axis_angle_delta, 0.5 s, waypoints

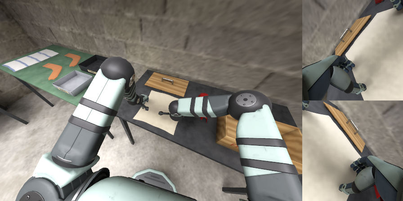R 538 -43 28, 8 -2 -100, 98 -17 9, 54, tips 13 6 105, 18 72 105, 3 72 105, -10 73 102. L 572 180 29, 8 0 -100, -98 17 -8, 54, tips 13 -6 105, 18 -72 105, 3 -72 105, -10 -73 102. Base. Camera 131 20 622, 63 16 -76, 25 -97 0

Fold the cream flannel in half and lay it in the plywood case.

right position: -0.1 0.0 -1.3; rotation: 0.40 -0.18 0.90 0.4; gripper: 5.4; thumb: 0.0 -0.1 0.0; index: 0.0 0.0 0.0; middle: 0.0 0.0 0.0; ring: 0.0 0.0 0.0
left position: 0.0 -0.1 -1.2; rotation: -0.11 -0.95 0.30 0.1; thumb: 0.0 0.1 0.0; index: 0.0 0.0 0.0; middle: 0.0 0.0 0.0; ring: 0.0 0.0 0.0
base: 0.0 0.1 0.0
